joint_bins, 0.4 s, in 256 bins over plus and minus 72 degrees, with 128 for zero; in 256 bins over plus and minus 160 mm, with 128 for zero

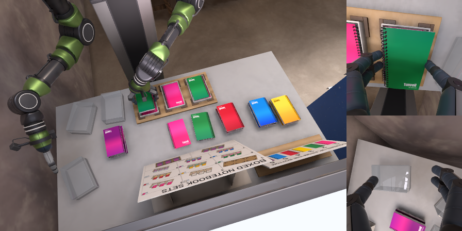R joints 32 -12 112 34 -55 111, 468 -421 160, 31 -29 -91, -91 -37 -19, 102, tips 0 -60 146, 12 59 147, -12 59 146. L joints -44 -19 107 30 -60 123, 274 -27 61, 5 0 -100, -1 -100 0, 78, tips 0 47 146, 12 -48 147, -12 -48 147. Torso joints 760. Base. Camera 755 26 881, -40 6 -91, 27 96 -6

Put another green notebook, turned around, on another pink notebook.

128 128 128 128 128 128 207 128 128 128 128 128 128 128 128 128 128 129 124 129 130 127 155 128 140 129 128 118 128 128 118 128 128 128 128 128
